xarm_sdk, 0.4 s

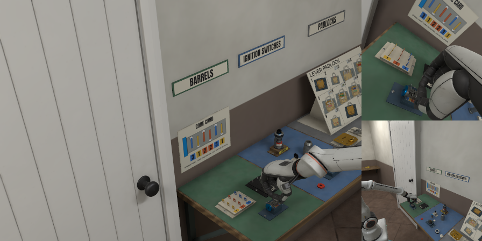R 533 124 54, 14 2 -99, 98 12 14, 0, tips 25 58 154, 26 75 156, 9 63 92, -14 59 83, -31 58 75. Base. Camera -526 939 1144, 79 -36 -49, -45 -89 -8
arm.set_servo_cartesian([533.1, 123.9, 54.3, 171.9, 0.1, 97.1])
arm.set_gripper_position(0)
arm.move_thumb(24.5, 57.8, 154.4)
arm.move_index(26.5, 74.9, 156.4)
arm.move_middle(9.1, 62.8, 92.1)
arm.move_ring(-14.4, 58.5, 82.6)
arm.move_little(-30.7, 58.3, 74.8)
base.move(0.0, 0.0, 0.0)

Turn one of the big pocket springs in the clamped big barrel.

arm.set_servo_cartesian([534.6, 121.8, 56.0, 172.0, 0.3, 97.0])
arm.move_thumb(24.5, 59.8, 153.4)
arm.move_index(26.5, 72.9, 155.4)
arm.move_middle(9.2, 62.7, 94.6)
arm.move_ring(-14.6, 59.7, 83.8)
arm.move_little(-30.1, 57.3, 76.2)
base.move(0.1, -0.1, 0.0)
